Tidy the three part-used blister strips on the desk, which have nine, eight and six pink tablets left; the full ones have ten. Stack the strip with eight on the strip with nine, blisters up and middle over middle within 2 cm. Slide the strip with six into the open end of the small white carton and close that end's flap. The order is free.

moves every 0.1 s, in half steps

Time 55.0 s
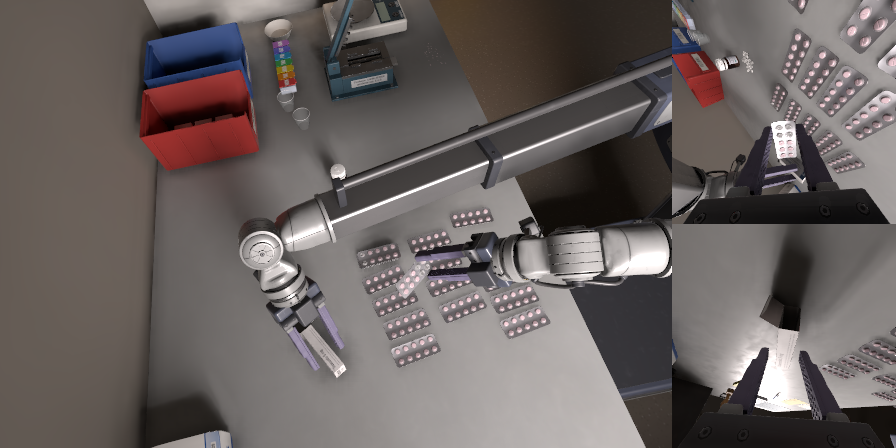C560 R476689290529585456576508565044e481635328 L520676326429565526549573451034e589635310

R500528500529504508500
R500520500522502507500
R500512500516502505500
hold
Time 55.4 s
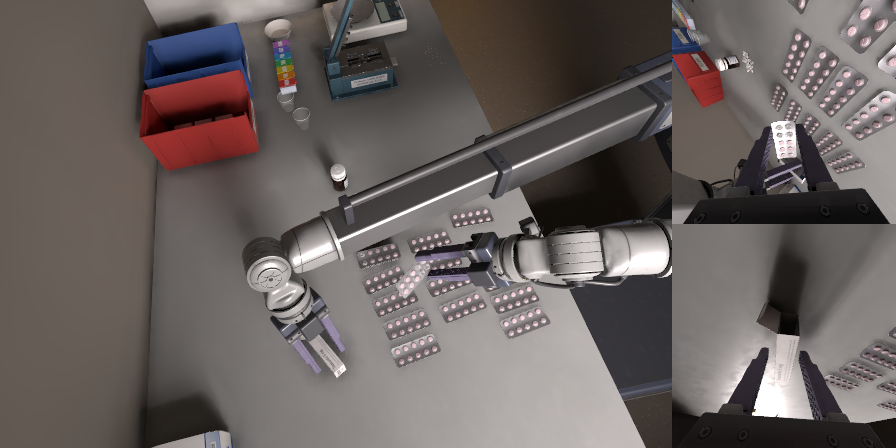C560 R476693290524592468577502564044e484635321 L520676326429565526549573451034e589635310

R502500500504500502500
hold
R500498500500500500497
hold
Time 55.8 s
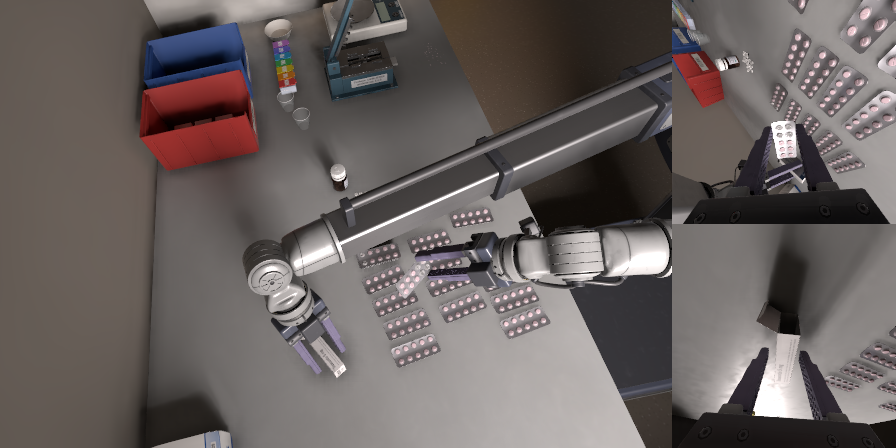C560 R476693290524592469577502564043e484635320 L520676326429565526549573451034e589635310

hold
R502498502500500500497
hold
R502498500500500500497
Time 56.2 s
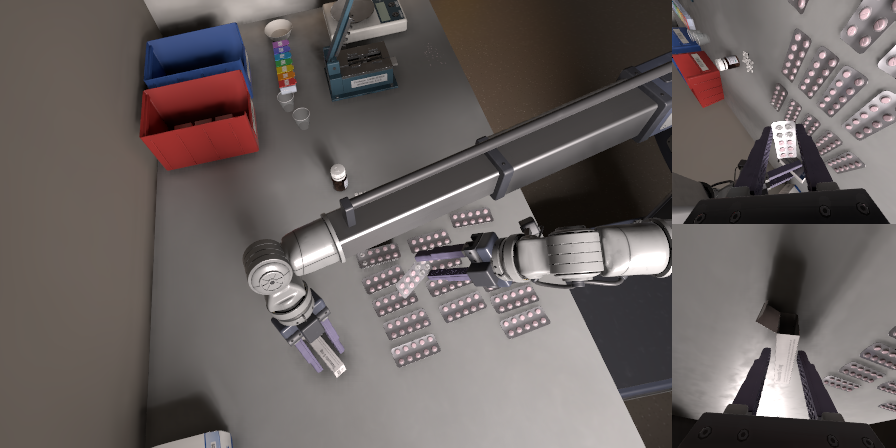C560 R476693290524592469577501564035e484635320 L520676326429565526549573451034e589635310

R500498500
R500498500500500500497
hold
R502498500500500500497
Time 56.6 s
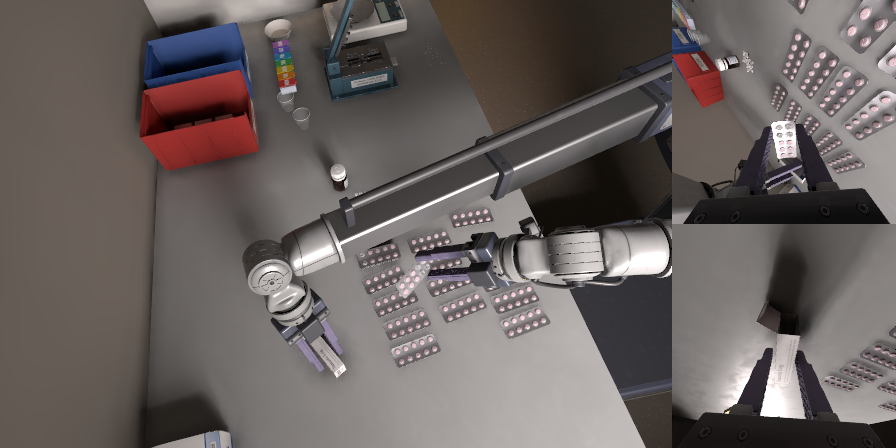C560 R476693290524592469577501564029e484635320 L520676326429565526549573451034e589635310

hold
R502498500500500500497
hold
R500496502500500500497
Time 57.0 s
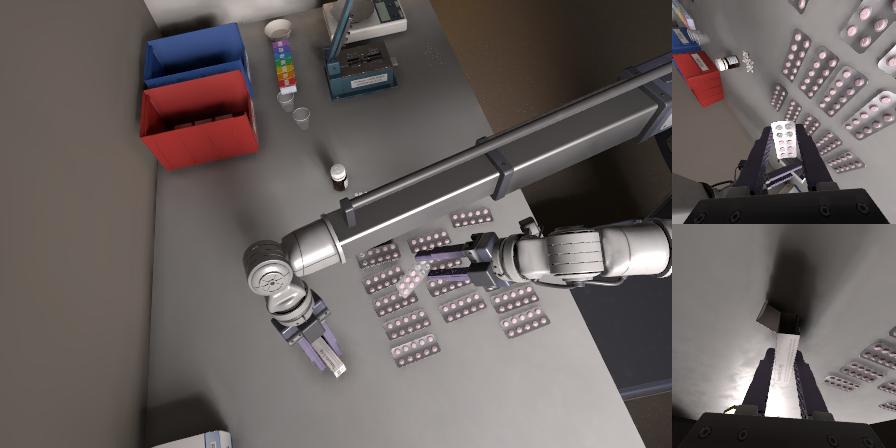C560 R476693290524592470577501564023e484635320 L520676326429565526549573451034e589635310

hold
R500498502500500500497
hold
R502498500500500500497
hold
hold
R500498500
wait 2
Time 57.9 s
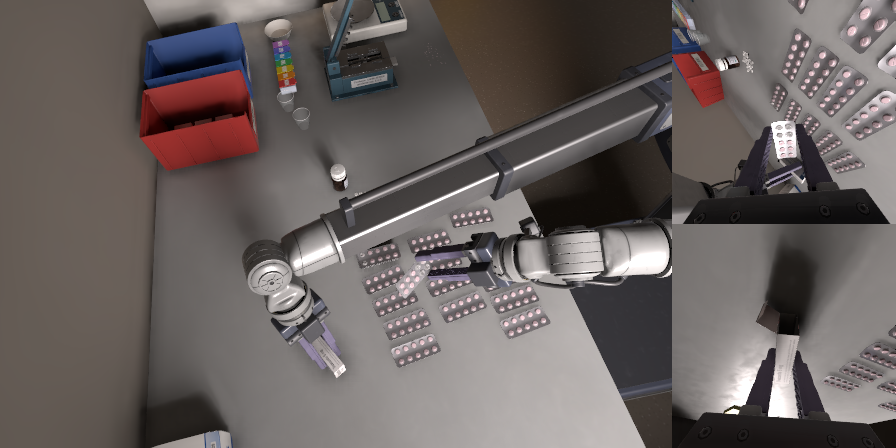C560 R476693290524592470577501564022e484635320 L520676326429565526549573451034e589635310

hold
R500492500 L500494500
R500480500e502482502 L500480500e500482502
R502462500e502466502 L502462500e502466502
R502448502e500456504 L502448500e504456500
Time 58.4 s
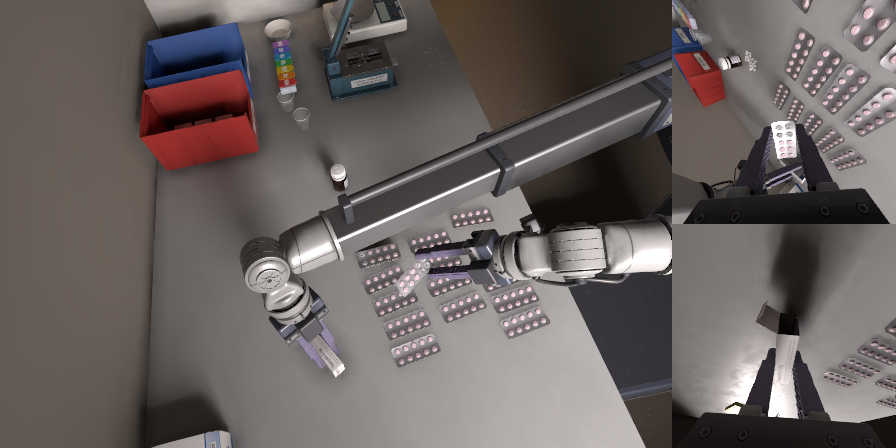C560 R476690290524592469577501564022e484632320 L519673326429565526549573451034e589632310

R502442500e498452504 L502442500e504452500
R500444500e498454504 L500444502e504454500
R500452500500500502500e502454500 L502454502e500454502
R502468502e504470500 L502470502e498470502
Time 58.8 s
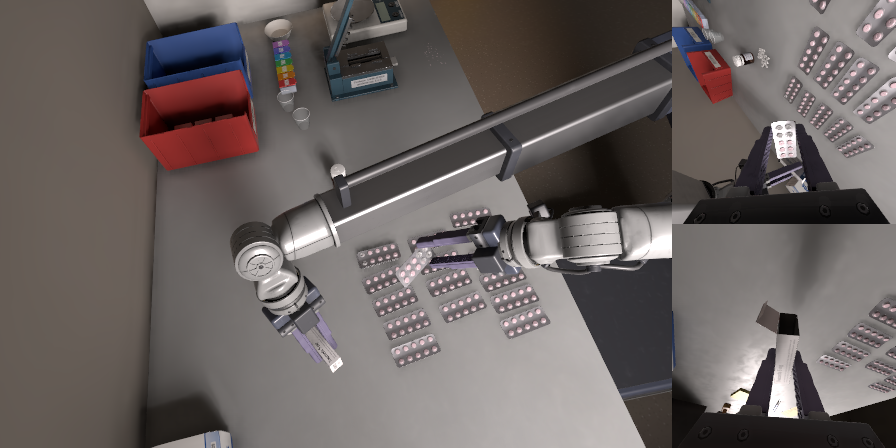C560 R476680290524592469577501564022e484622320 L520663326429565526549573452034e589622310

hold
L500498500
R500500500
hold
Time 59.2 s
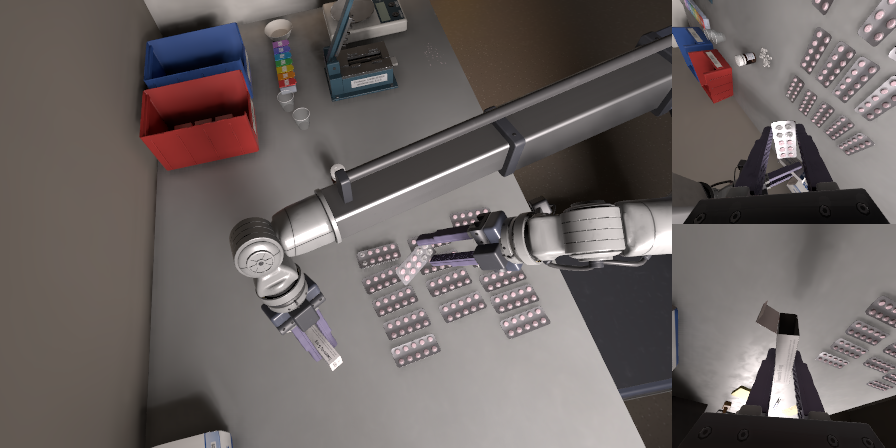C560 R476678290524592469577502564022e484620320 L520661326429565526549573451034e589620310

hold
R502496500500506496500
R506494502499512492500
R508490503499522486500
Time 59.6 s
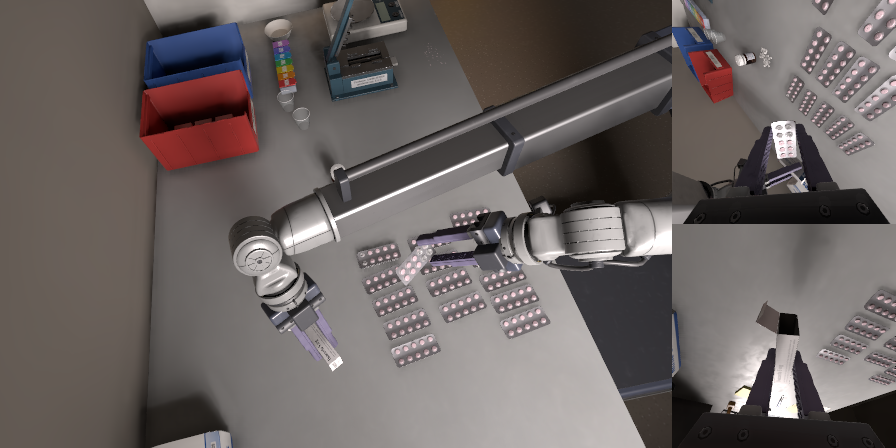C560 R477678291525591468580499560022e484620320 L520661326429565526549573451034e589620310

R512486503499528482500
R512486503499532480500
R514484503499534480500
R514484503499534480500
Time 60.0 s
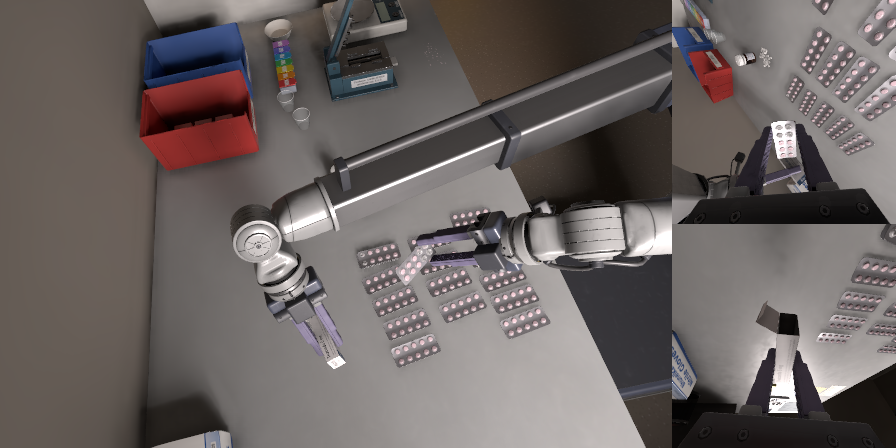C560 R479676291529588462590489542022e484620325 L520661326429565526549573451034e589620310

R514484503499532480500
R512482503499532480500
R512482503499534478500
R512482503499534480500
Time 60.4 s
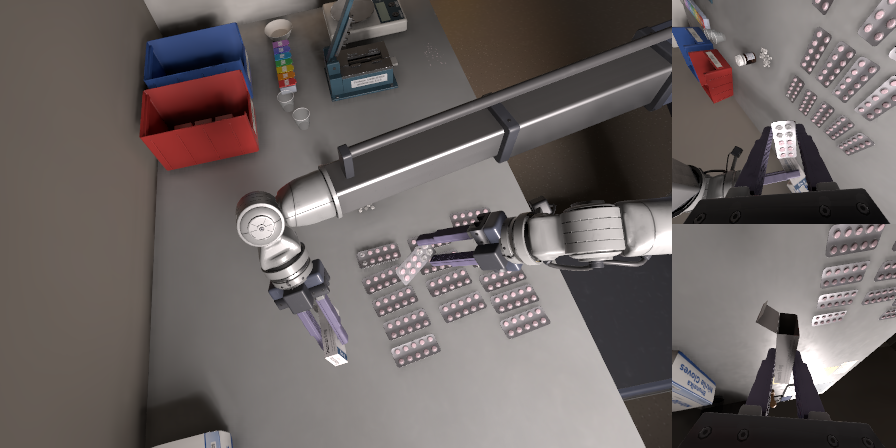C560 R482672292532582453595473517022e485620330 L520661326429565526549573451034e589620310

R512482503499532480500
R512482503499532480500
R512482503499532480500
R514484503499532480500
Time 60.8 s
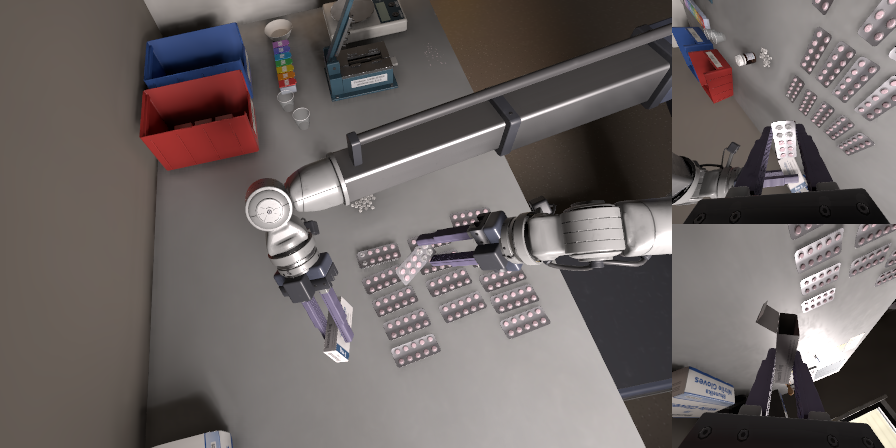C560 R484670292531578446592462499022e488620335 L520661326429565526549573451034e589620310

R514482503499532480500
R512484503499534480500
R512484503499534480500
R514484501499532480500 L500498498
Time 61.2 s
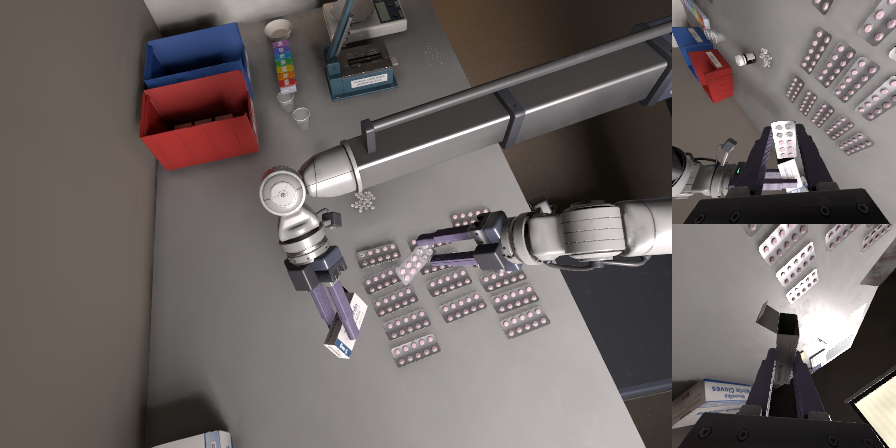C560 R487666293528573437581448475022e492620340 L520661326429565526549573451034e589620310

R512484501499532480500 L496498496
R512484503499532480500 L491498491
R512486505499534480500 L485498485500498500500
R512486503499532480500 L483498481
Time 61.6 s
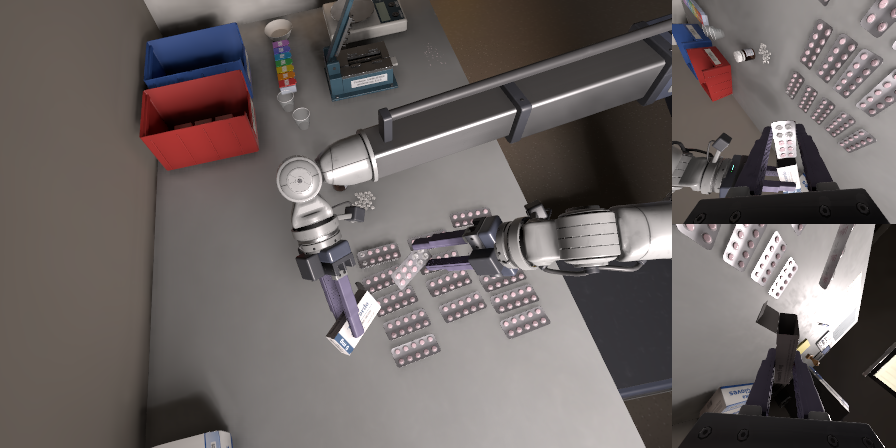C560 R489664293522569431565437458022e498620344 L517661323429565525549572452034e587620309

R512488503499530482500 L483498481
R510490501499524486500 L487498485
R508492501499516492500 L491498491
R504496500500508496500 L496498496
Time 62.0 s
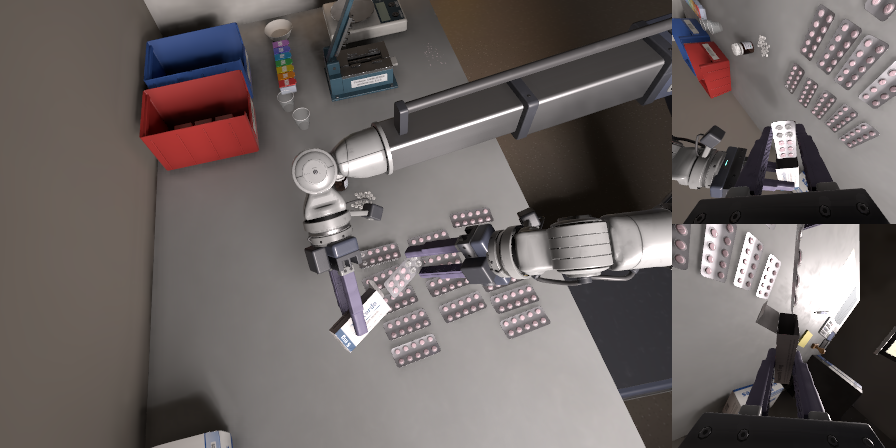C560 R491662294518567428553431450022e503620347 L515661321429565525549572452034e584620307

hold
R500498500
hold
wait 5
L496498494
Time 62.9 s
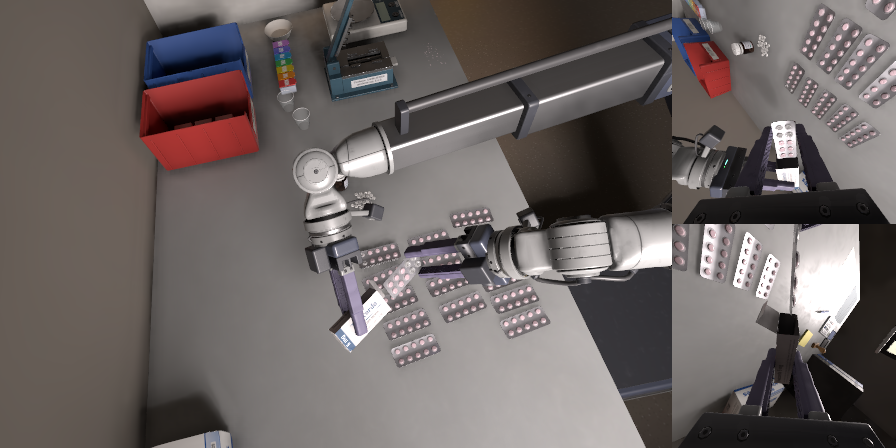C560 R491662294517567428552431449022e504620347 L514661320429565525549572452034e584620306

L491498491
L485498485
L481498481
L474498476
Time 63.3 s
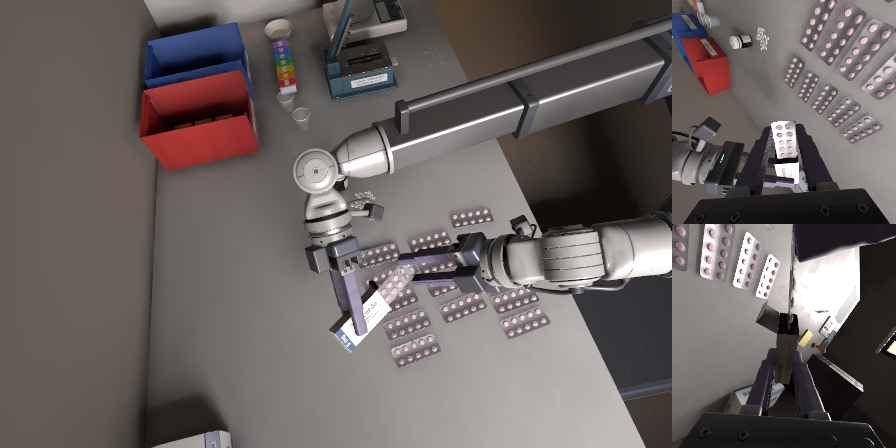C560 R491662294517567428552431449022e504620347 L511661317429565525549572452034e581620304

L470498470
L466498464
L464496462
L470498472
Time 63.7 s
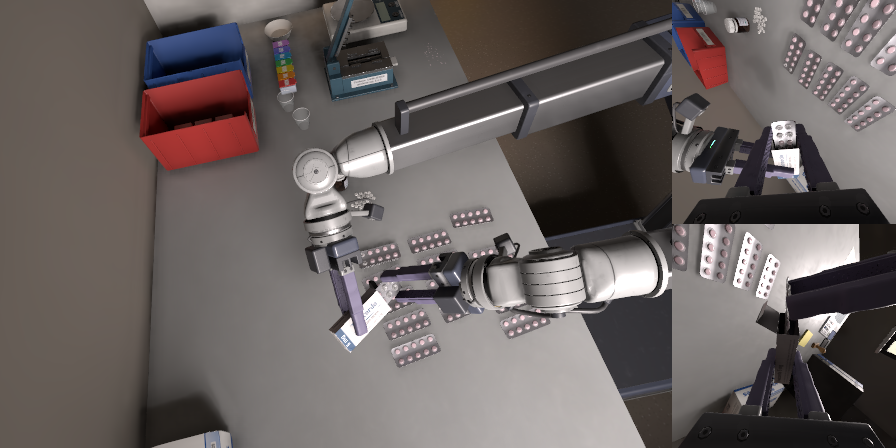C560 R491662294517567428552431449022e504620347 L504661310429565525549573452034e574620298

L481498479500500500514
hold
hold
hold
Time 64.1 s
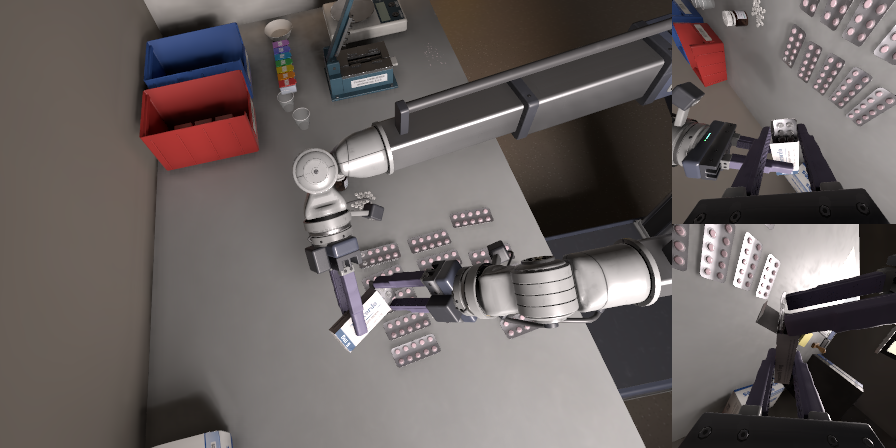C560 R491662294517567428552431449022e504620347 L502661308429565526549573452043e571620296

L500498500
hold
hold
R500500502502504496500 L504498502
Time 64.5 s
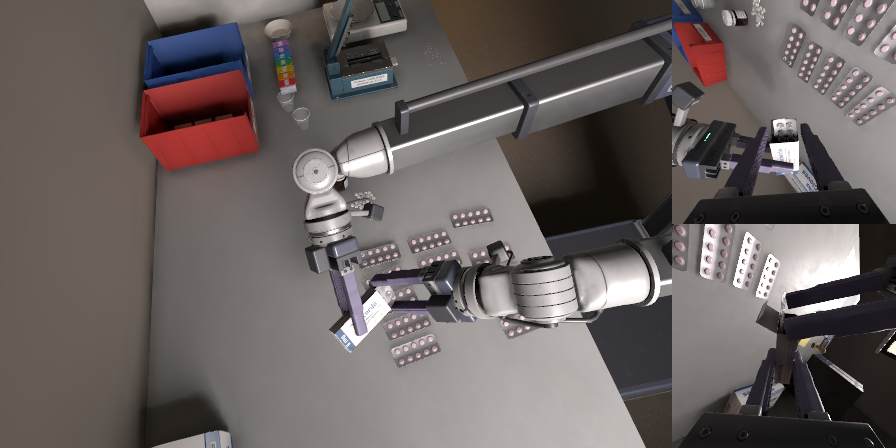C560 R491662294517567428551431449022e504620347 L502662308429565525549572452048e571620296

R498504504505510492500 L506498504
R497510508511518489500 L508498505
R495516510515522485500 L510500505500502500500
R495516512515524483500 L514500505
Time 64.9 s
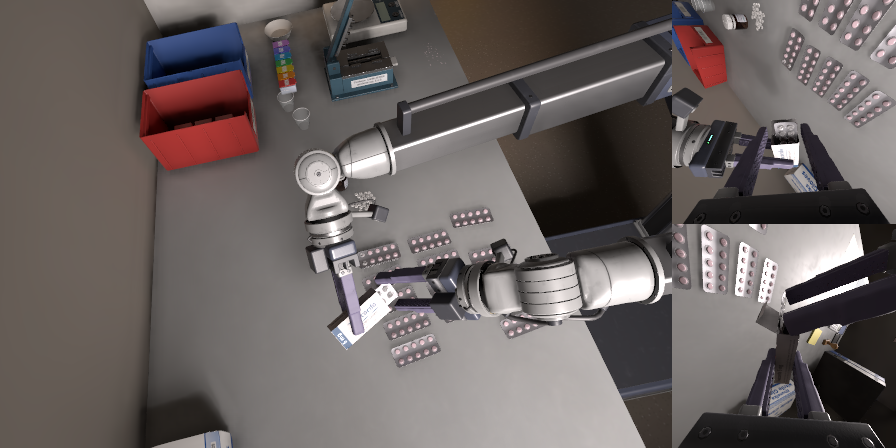C560 R490665295515570431540431439022e504620346 L503662309429566526549572452048e572620297

R495516512515524483500 L514498503498502500500
R497516512517526483500 L514498503
R497516512517526481500 L514496503498502502500
R499516514517524481500 L514496501
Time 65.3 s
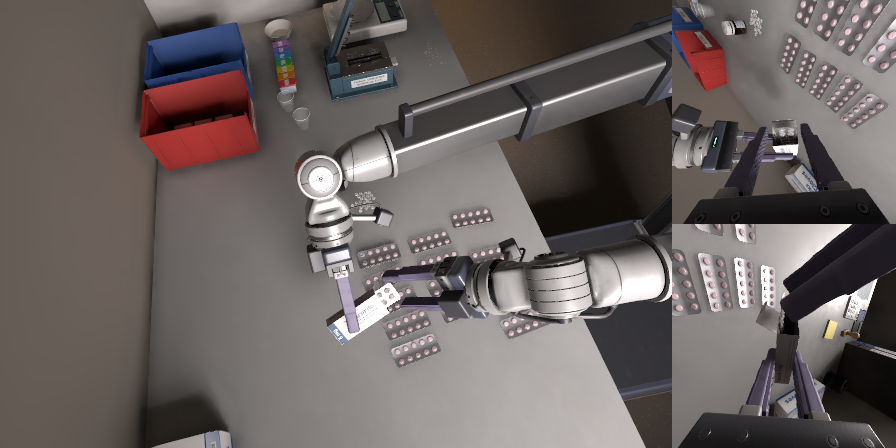C560 R489669298512577437516436425022e505620345 L506662309429565526548572450048e575620297

R499516514517524483500 L512494499500502502460
R501514514517524483500 L508494497500502502460
R501512514515524481500 L506494496500504504460
R503512516515524481500 L506494496
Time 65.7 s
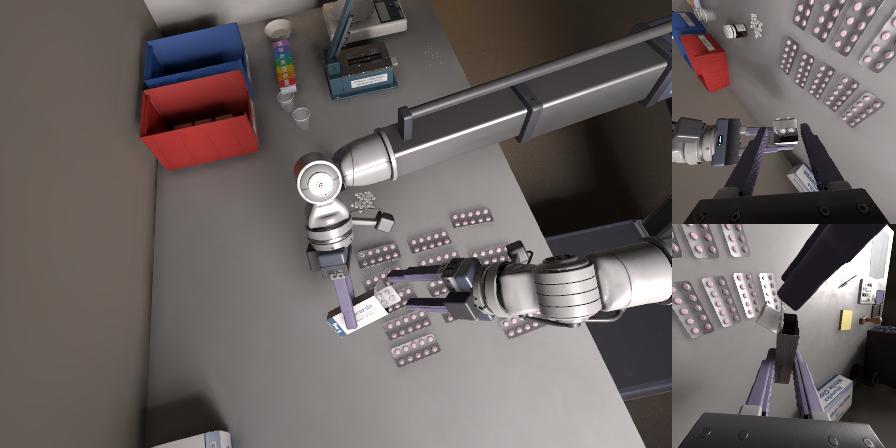C560 R489672301513582444495445417022e505620344 L508661309428564527546573449045e577620296

R503510516515524481500 L504494494500502504500
R505510514515524479500 L502494494500500504460
R505510514515524479500 L499494492
R507508514515522481500 L498494494
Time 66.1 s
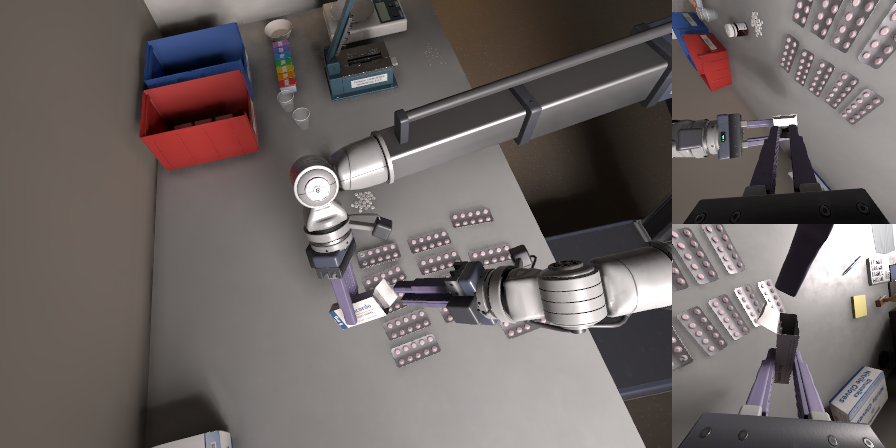C560 R489675304516586451473456414022e503620343 L508660307427563528544574449009e578620295

R505506514513518483500 L498494494500502502500
R504502508509512489500
R502500504504506496500
hold
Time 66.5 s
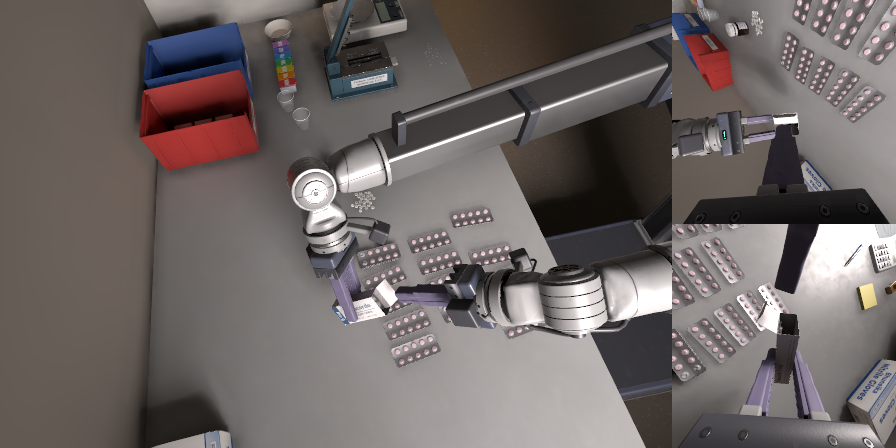C560 R490675305518587455464463415022e502620342 L507660307427562528543574449000e578620294

hold
R500498500500500500500
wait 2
L505506514500498496500
L508514530497496490500
L508518538495494488500
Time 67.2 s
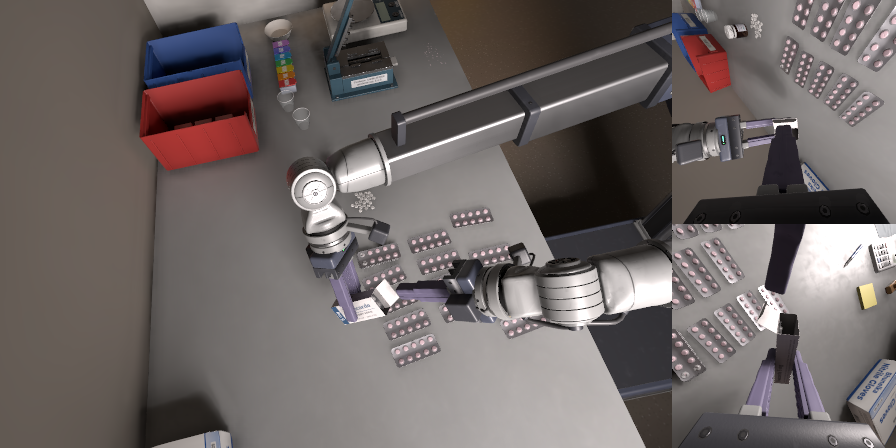C560 R490675305518587455463463415022e502620342 L508661308428564528545573449000e578620297

L508518534495494488500
L500518524495494488500
L487522517493494486500
L475526510493494482500
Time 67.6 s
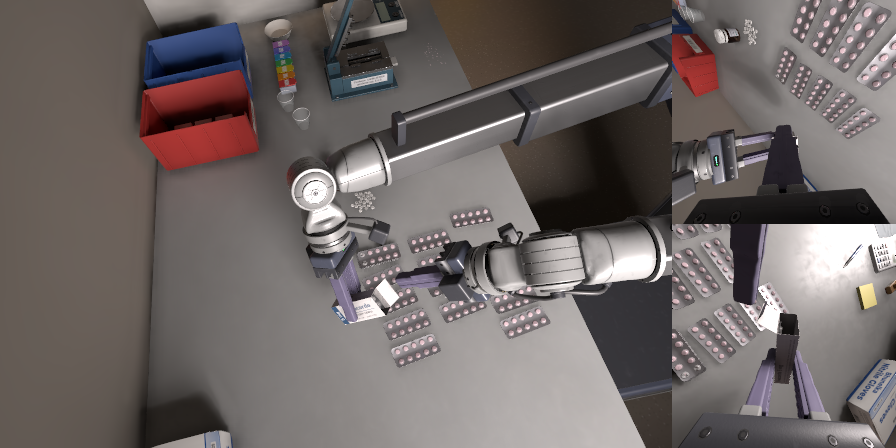C560 R490675305518587455463463415022e502620342 L508666315434572521555566449000e574620304

L470524504493494482500
L484506495498498494500
L501488490502502506500
L515480487505504512500
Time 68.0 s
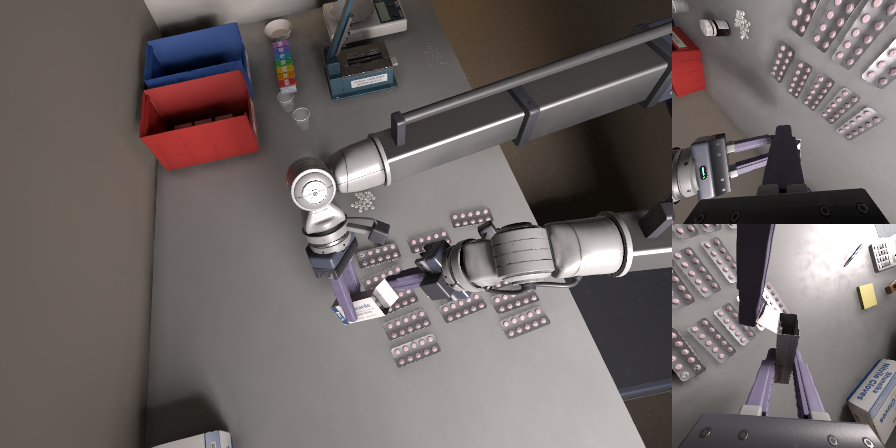C560 R490675305518587455463463415022e502620342 L504668314437575519559562448000e569620304

L513480487505504512500
L509482487505504510500
L503484486503504508500
L499486482503504508500
